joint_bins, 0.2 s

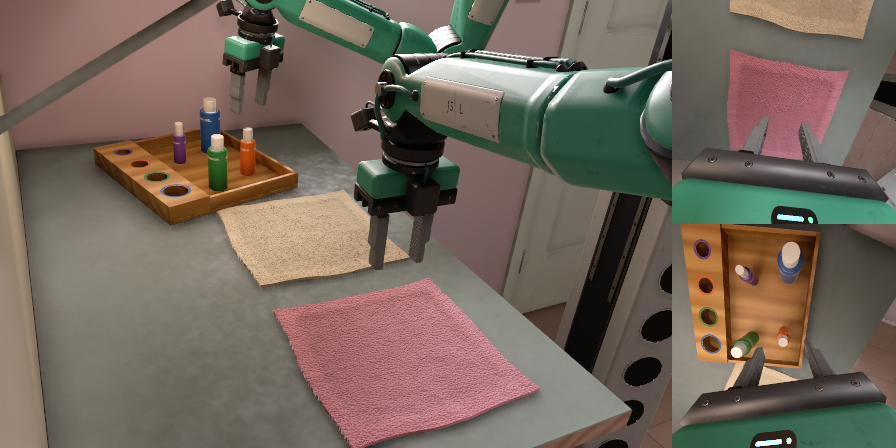R joints 10 9 -2 102 5 -106 44, 533 -306 152, 10 -8 -99, -65 -76 -1, 58. L joints 42 48 -88 121 45 -79 4, 358 183 125, 0 -1 -100, -96 -28 0, 45. Torso joints 887. Base. Camera 545 823 523, -15 -86 -48, -99 13 7

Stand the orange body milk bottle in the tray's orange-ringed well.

127 128 128 126 128 131 128 135 128 128 128 128 128 128 128 105 128 128 128 128
